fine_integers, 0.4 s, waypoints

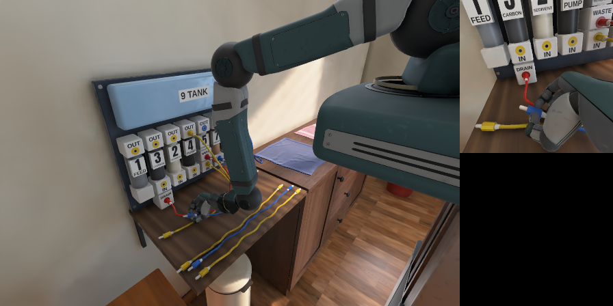R 509 194 30, 33 68 -66, 90 -44 0, 2, tips 17 35 106, 18 58 109, 7 45 63. Camera 13 476 550, 64 -62 -45, -70 -71 -2
50876,19450,3026,-21335,-13340,-9744,167,1676,3480,10631,1812,5809,10910,657,4483,6304

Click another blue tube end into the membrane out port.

43343,13876,6018,-22012,-12553,-9793,0,2173,6374,8416,2520,3013,8491,660,4481,6294
